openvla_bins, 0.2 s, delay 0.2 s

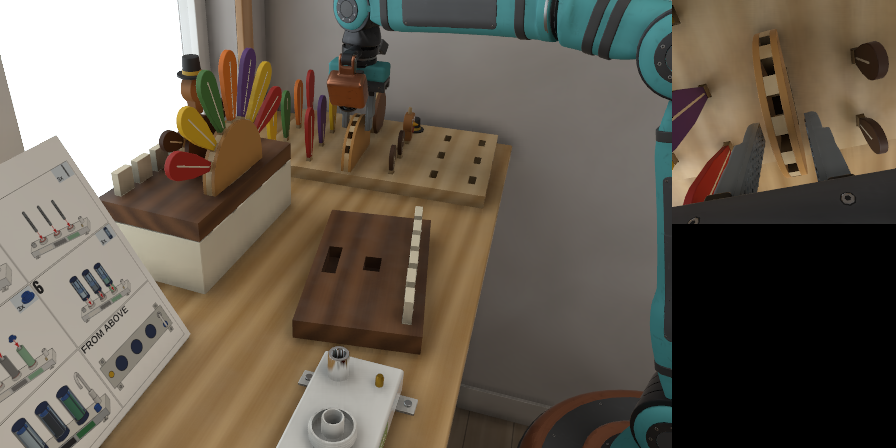R 42 -203 1223, -2 86 51, 95 17 -24, 36. Base. Camera 554, 3 -86 -51

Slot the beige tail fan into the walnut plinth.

128 128 128 129 128 127 0 128 128 128
